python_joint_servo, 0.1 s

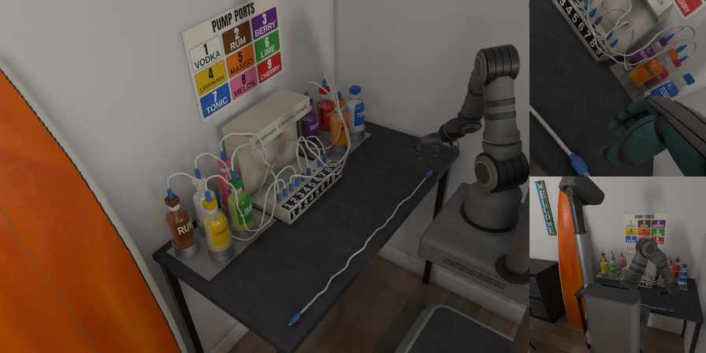R joints 35 18 -18 137 -84 -35 35, 341 -214 93, 7 -8 -99, 100 7 6, 24, tips 13 21 105, 20 58 106, 6 57 106. Torso joints 577. Base. Camera -150 1048 1072, 56 -55 -62, -75 -65 -11
arm.servo_j([0.619, 0.307, -0.314, 2.398, -1.461, -0.617, 0.614])
arm.gripper.move(0.024)
arm.move_thumb(0.013, 0.021, 0.105)
arm.move_index(0.020, 0.058, 0.106)
arm.move_middle(0.006, 0.057, 0.106)
torso.move(0.577)
base.move(0.000, 0.000, 0.000)

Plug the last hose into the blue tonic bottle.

arm.servo_j([0.614, 0.344, -0.317, 2.399, -1.399, -0.549, 0.637])
arm.move_middle(0.006, 0.057, 0.105)
